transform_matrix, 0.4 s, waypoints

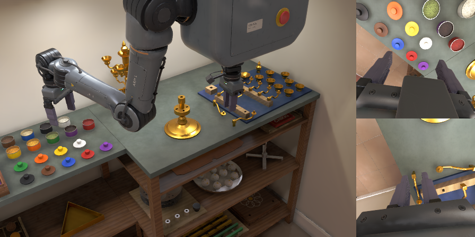R 226 -180 99, 0 2 -100, 99 -14 0, 27. L 460 400 170, 0 -1 -100, 57 -82 1, 94. Base. Camera -722 682 898, 70 -45 -56, -56 -82 -3
right matrix: 0.140 0.990 0.004 0.226 0.990 -0.140 0.025 -0.180 0.025 0.001 -1.000 0.099; gripper: 0.027
left matrix: 0.821 0.570 0.002 0.460 0.570 -0.821 -0.005 0.400 -0.002 0.005 -1.000 0.170; gripper: 0.094
base: 0.000 0.000 0.000

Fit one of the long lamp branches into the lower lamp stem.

right matrix: 0.122 0.992 0.004 0.209 0.992 -0.122 0.025 -0.207 0.025 0.001 -1.000 0.071
left matrix: 0.821 0.570 0.001 0.460 0.570 -0.821 -0.004 0.400 -0.001 0.004 -1.000 0.170
